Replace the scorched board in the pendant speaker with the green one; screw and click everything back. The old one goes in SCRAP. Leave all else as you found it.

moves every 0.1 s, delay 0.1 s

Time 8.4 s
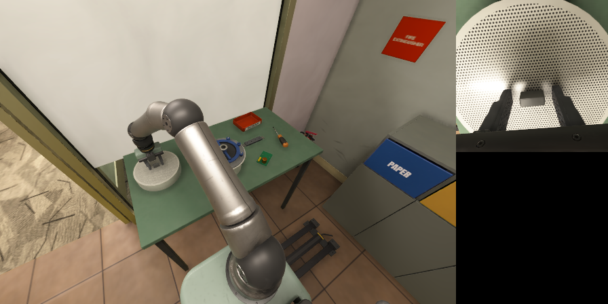C547 R407668383500600500587500549050e470563337

hold
hold
R500493500
R501484500500500500510
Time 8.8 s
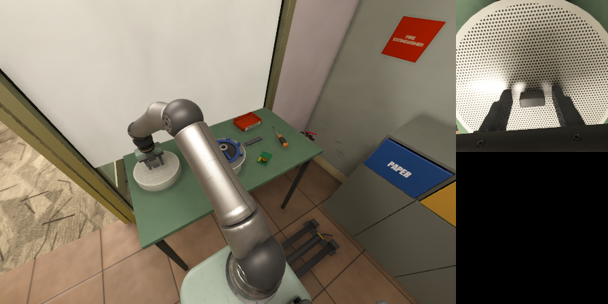C547 R407668383500600500587500549050e470563337

R507472501
R514466502e518480495
R528468504
R542475506
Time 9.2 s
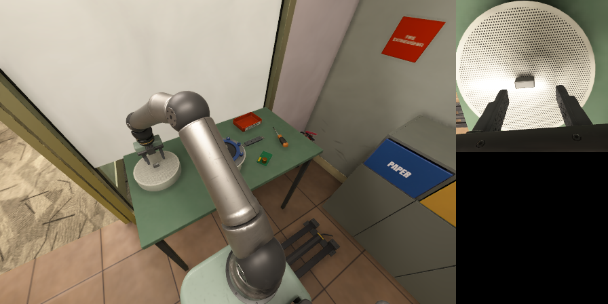C547 R412656384500600501587500549060e475557335

R549480507
R551483508
R551484508
R551484508
